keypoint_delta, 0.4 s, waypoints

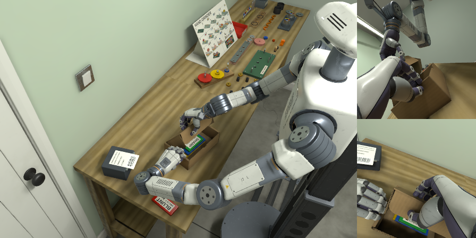R 62 967 839, -17 97 -18, -74 0 67, 35, tips 16 25 123, 21 73 124, 4 78 124, -12 80 121, -28 81 110. L 35 1058 756, 45 62 64, -51 77 -39, 3, tips 15 -37 125, 20 -56 125, 3 -56 125, -12 -56 122, -28 -59 109. Base. Camera 1136, 1 73 68, 100 -2 0

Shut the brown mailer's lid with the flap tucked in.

R504519485497505521503499515t499498501i500498501m500497501r500500500l500500500 L499511500502499498497506496i500513495m501510496r500499500l500500500 B500500500
